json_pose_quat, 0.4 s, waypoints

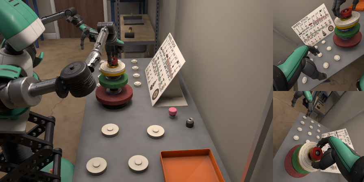R 502 83 1035, 0 -1 -100, 42 91 -1, 61, tips 15 9 124, 24 84 126, 7 85 126, -10 40 63, -21 39 58. L 407 354 998, -4 -16 -99, -97 26 0, 80, tips 15 1 124, 24 -94 125, 6 -95 125, -10 -40 66, -22 -39 59. Base. Camera 371 -1066 1574, 18 83 -53, 98 -21 0
{"right": {"position": [0.502, 0.083, 1.035], "rotation": [0.003, 0.216, 0.976, -0.004], "gripper": 0.061, "thumb": [0.015, 0.009, 0.124], "index": [0.024, 0.084, 0.126], "middle": [0.007, 0.085, 0.126], "ring": [-0.010, 0.040, 0.063], "little": [-0.021, 0.039, 0.058]}, "left": {"position": [0.407, 0.354, 0.998], "rotation": [0.067, 0.606, -0.791, 0.052], "gripper": 0.080, "thumb": [0.015, 0.001, 0.124], "index": [0.024, -0.094, 0.125], "middle": [0.006, -0.095, 0.125], "ring": [-0.010, -0.040, 0.066], "little": [-0.022, -0.039, 0.059]}, "base": [0.000, 0.000, 0.000]}

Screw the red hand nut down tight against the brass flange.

{"right": {"position": [0.502, 0.084, 1.035], "rotation": [0.000, -0.238, 0.971, -0.001], "gripper": 0.059, "thumb": [0.015, 0.010, 0.124], "index": [0.024, 0.083, 0.126], "middle": [0.007, 0.083, 0.126], "ring": [-0.010, 0.040, 0.066], "little": [-0.021, 0.039, 0.059]}, "left": {"rotation": [0.065, 0.607, -0.791, 0.053], "ring": [-0.010, -0.040, 0.065], "little": [-0.021, -0.040, 0.060]}}
